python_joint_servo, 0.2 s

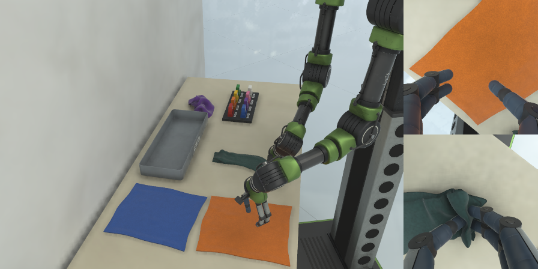R joints -55 3 67 -31 -96 -48, 312 11 19, 0 0 -100, -29 96 0, 1, tips 0 -13 145, 12 4 147, -12 5 148. L joints 22 2 85 -140 86 -90, 474 303 117, 0 0 -100, 41 -91 0, 52, tips 0 35 145, 12 -34 147, -12 -34 147. Torso joints 828. Base. Camera 718 1218 1080, -7 -83 -55, -99 11 -4
right.servo_j([-0.958, 0.053, 1.161, -0.533, -1.676, -0.832])
right.gripper.move(0.001)
right.move_thumb(0.000, -0.013, 0.145)
right.move_index(0.012, 0.004, 0.147)
right.move_middle(-0.012, 0.005, 0.148)
left.servo_j([0.382, 0.038, 1.480, -2.442, 1.503, -1.574])
left.gripper.move(0.052)
left.move_thumb(0.000, 0.035, 0.145)
left.move_index(0.012, -0.034, 0.147)
left.move_middle(-0.012, -0.034, 0.147)
torso.move(0.828)
base.move(0.000, 0.000, 0.000)

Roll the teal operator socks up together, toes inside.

right.servo_j([-0.946, 0.035, 1.187, -0.520, -1.659, -0.844])
right.gripper.move(0.000)
right.move_thumb(0.000, 0.000, 0.140)
right.move_index(0.012, -0.006, 0.142)
right.move_middle(-0.012, -0.008, 0.142)
left.servo_j([0.382, 0.037, 1.481, -2.442, 1.503, -1.573])
left.move_thumb(0.000, 0.036, 0.145)
left.move_middle(-0.012, -0.033, 0.147)
